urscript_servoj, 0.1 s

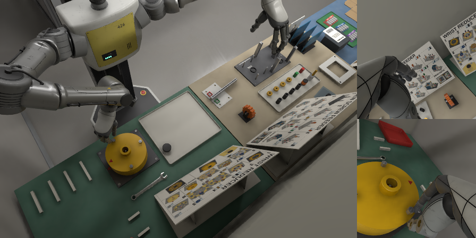R joints 116 57 -116 131 -100 85 -29, 447 -232 84, 0 0 -100, 53 -85 0, 6, tips 16 36 134, 17 69 136, 7 47 80, -11 43 71. L joints 80 83 -34 110 88 -98 46, 591 381 405, 0 0 -100, -100 0 0, 104, tips 9 10 133, 25 -112 135, 7 -113 135, -11 -113 131. Torso joints 646. Base. Camera 915 -279 1025, -35 31 -88, 60 80 4
servoj([2.0319, 0.9924, -2.0288, 2.2910, -1.7472, 1.4803, -0.5094]) # right
rq_move(240) # right
set_thumb([0.016, 0.036, 0.134]) # right
set_index([0.017, 0.069, 0.136]) # right
set_middle([0.007, 0.047, 0.080]) # right
set_ring([-0.011, 0.043, 0.071]) # right
servoj([1.3929, 1.4531, -0.5892, 1.9166, 1.5324, -1.7032, 0.7956]) # left
rq_move(0) # left
set_thumb([0.009, 0.010, 0.133]) # left
set_index([0.025, -0.112, 0.135]) # left
set_middle([0.007, -0.113, 0.135]) # left
set_ring([-0.011, -0.113, 0.131]) # left
set_torso([0.646])
set_base([0.000, 0.000, 0.0000])

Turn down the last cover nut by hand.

servoj([2.0294, 0.9905, -2.0286, 2.2889, -1.7442, 1.4801, -0.5100]) # right
rq_move(246) # right
set_index([0.017, 0.064, 0.135]) # right
servoj([1.3920, 1.4512, -0.5907, 1.9125, 1.5302, -1.7021, 0.7926]) # left
set_base([0.000, 0.000, -0.0002])
